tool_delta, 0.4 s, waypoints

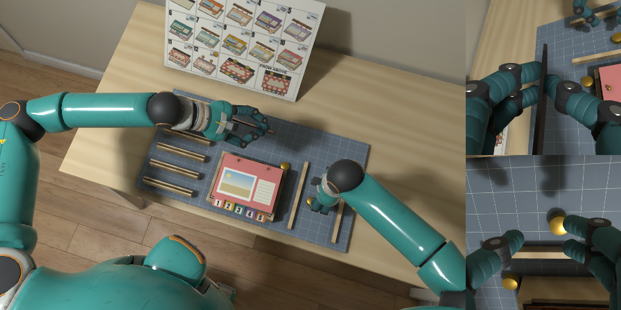R 226 959 200, 2 100 7, -30 8 -95, 32, tips 0 -25 146, 12 24 147, -12 24 147. L 60 816 322, 84 54 3, -26 46 -85, 0, tips 0 7 144, 12 -7 146, -12 -7 146. Base. Camera 1839, 0 95 30, 100 0 0

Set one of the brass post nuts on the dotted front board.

R492514519492501502499t500500500i500500500m500500500 L544567521518500523500t500476485i500520490m500521489 B500500500
